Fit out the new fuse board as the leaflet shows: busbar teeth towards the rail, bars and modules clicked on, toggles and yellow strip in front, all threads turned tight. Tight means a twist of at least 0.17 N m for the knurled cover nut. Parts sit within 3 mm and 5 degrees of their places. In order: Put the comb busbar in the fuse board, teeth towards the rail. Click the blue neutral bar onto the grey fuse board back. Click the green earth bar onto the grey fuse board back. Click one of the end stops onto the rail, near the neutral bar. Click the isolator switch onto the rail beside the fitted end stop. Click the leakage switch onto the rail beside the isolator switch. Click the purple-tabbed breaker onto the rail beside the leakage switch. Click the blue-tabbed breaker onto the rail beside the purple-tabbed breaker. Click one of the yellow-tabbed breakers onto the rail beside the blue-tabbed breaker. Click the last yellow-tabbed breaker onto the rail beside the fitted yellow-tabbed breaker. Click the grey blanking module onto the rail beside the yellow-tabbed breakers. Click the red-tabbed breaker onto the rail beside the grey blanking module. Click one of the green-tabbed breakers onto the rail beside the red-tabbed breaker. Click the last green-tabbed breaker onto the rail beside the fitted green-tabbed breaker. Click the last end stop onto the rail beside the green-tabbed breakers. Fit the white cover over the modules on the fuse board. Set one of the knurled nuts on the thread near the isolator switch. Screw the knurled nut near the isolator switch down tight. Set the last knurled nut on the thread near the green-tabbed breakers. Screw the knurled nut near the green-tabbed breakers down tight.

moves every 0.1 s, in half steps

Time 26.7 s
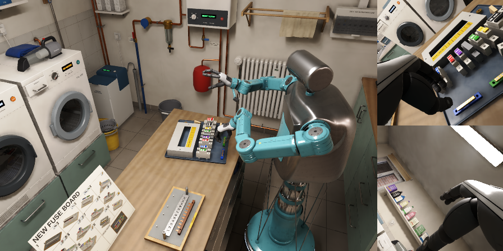C536 R525681610405522522472409471096t515488623i521606624m504606625e625712660 L548761576500600500598500482022t515472624i521435625m504435625e568715497

L500534500502502498500t500499500i500501500
L498570498502504498500t500494499i500504499m500501500
L498596498t500498500i500501500m499500500
L500602500t500501500i500499500
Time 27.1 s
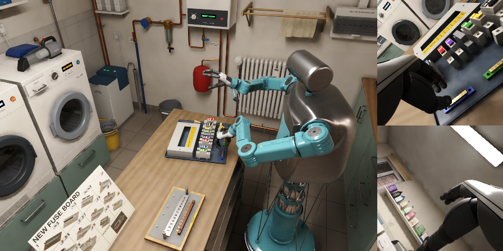C536 R525681610405522522472409471096t515488623i521606624m504606625e625712660 L548776575501600500598499480018t515469624i521437625m504435625e571720496

L502586500
L502558500e524532503
L500528500m501500500e516522500
hold
